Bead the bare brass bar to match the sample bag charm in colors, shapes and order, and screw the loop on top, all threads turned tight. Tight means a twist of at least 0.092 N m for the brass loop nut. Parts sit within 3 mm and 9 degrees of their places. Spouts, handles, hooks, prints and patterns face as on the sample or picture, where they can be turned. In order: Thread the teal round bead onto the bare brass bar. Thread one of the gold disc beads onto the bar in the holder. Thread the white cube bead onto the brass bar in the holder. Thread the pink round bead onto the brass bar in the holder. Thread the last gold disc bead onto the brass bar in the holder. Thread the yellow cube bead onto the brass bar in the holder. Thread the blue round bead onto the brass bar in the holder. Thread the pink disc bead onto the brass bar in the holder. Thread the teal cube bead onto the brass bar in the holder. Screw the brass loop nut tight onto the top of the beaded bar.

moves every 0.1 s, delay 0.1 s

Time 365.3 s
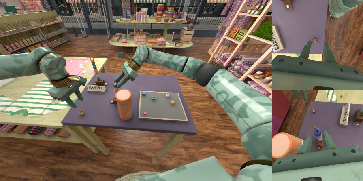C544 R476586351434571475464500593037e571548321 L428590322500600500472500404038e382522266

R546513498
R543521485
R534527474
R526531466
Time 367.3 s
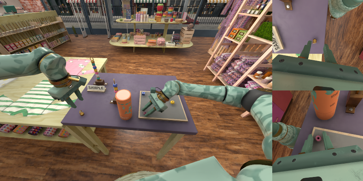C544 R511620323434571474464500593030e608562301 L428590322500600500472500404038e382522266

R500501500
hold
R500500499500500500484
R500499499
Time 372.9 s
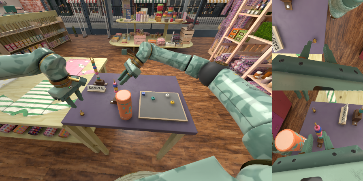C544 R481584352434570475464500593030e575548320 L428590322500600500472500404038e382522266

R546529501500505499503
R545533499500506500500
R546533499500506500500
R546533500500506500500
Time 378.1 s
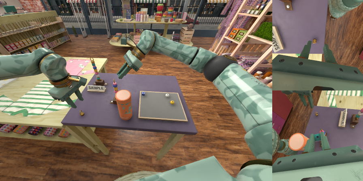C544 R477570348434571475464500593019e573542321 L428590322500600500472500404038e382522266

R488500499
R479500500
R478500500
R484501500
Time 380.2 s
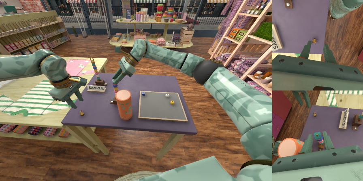C544 R472579350434571474464500593032e568546322 L426594322500600500481500402038e382524266

R544496514 L496512502500462500500
R551495512 L497510501500456501500
R554494507 L497510501500455501500
R555494502 L497510501500454501500
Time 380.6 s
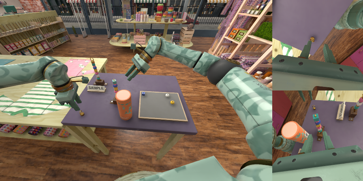C544 R493577355434571474464500593032e581545319 L424599323500600500539500408038e381529266

R555494498 L496510501500454500500
R553494496 L497510501500455500500
R550495496501499499500 L497510500500455501500
R541496497 L498510500500455501500
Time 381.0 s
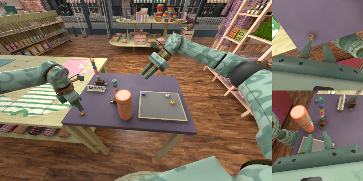C544 R515575354434571475464500593032e597543312 L423603324500600500588500452038e380534266

R530497498 L497511500500456500500
R515498498 L498514501500463500500
R505499499 L498516500500471500500
L499511500500484500500
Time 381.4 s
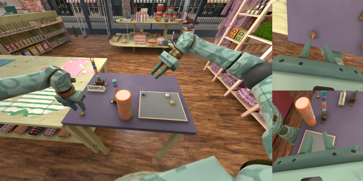C544 R523574354434571474463500593032e602542309 L422609324500600500600500504038e380539266

hold
hold
hold
L493504503
L486510505
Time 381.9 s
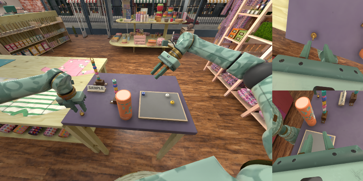C544 R523574354435571474463500593032e602542310 L422610324500600500600500509038e380540266

L487520504
L493528502
L498526501501500501500
L500519500
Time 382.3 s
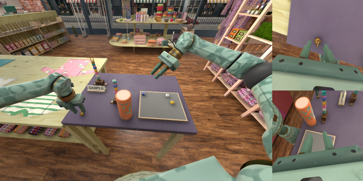C544 R523574354435571474463500593032e602542310 L417619326500600499600500509038e381545267

L500510499
L500503499
hold
hold
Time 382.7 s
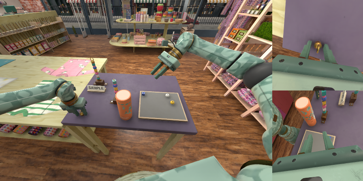C544 R523574354435571474463500593032e602542310 L417623326500600500600500509038e381547267

L500499500500500500479
hold
hold
hold
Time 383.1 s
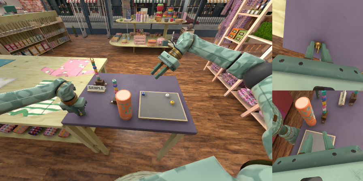C544 R523574354435571474463500593032e602542310 L417623326500600500600500509021e381547267

hold
L501499499500500500495
hold
L500500500
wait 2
L503488500
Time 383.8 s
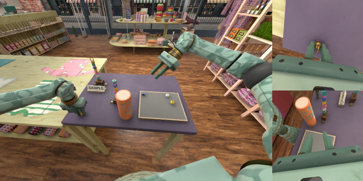C544 R523574354435571474463500593032e602542310 L417623326500600500600500509021e381547267

L507475500
L511461502500498500500
L513453502499495500500
L514447502499487500500
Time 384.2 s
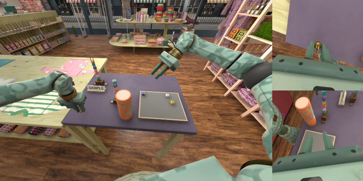C544 R523574354435571474463500593032e602542310 L421609327500600500599500512021e381540268

L515444502500478500500
L516444502500469500500
L518445502499464500500
L524449503499462500500
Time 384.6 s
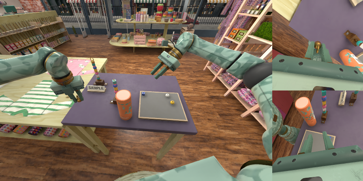C544 R523574354435571474463500593032e602542310 L428585328500600500586500551021e384529270

L532454505500461500500
L542464507500461501500
L550475507500461501500
L555487508500462500500
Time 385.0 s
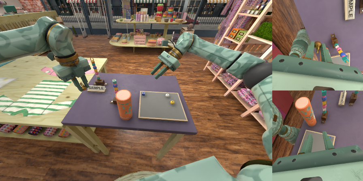C544 R523574354435571474463500593032e602542310 L445570330499600500545500589021e395522278

L556495509500462500500
L555499508500467500500
L552500507501473500500
L543500506501483499500
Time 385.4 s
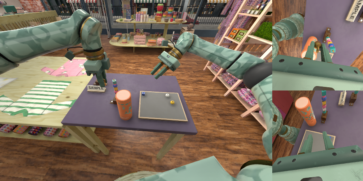C544 R523574354435571474463500593032e602542309 L468569333499600500498500600021e412523288

L531500504501492499500
L516499502
L505499501
L500499500500500500500
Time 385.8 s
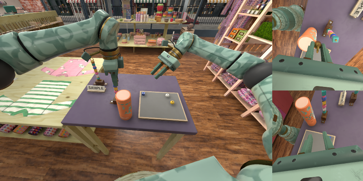C544 R523574354435571474463500593032e602542310 L476569335500600500491500600021e419524291

hold
L499500501
L498501508
L496501517
